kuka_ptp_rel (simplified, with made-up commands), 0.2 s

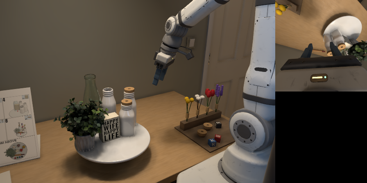R joints 1 -1 123 13 45 -41, 475 27 304, 24 15 -96, -53 85 0, 60. Torso joints 561. Base. Camera -210 559 591, 79 -49 -37, -53 -85 0

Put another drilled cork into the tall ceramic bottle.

PTP_REL {A1 6.17, A2 -1.26, A3 4.39, A4 2.19, A5 -1.12, A6 -9.32}
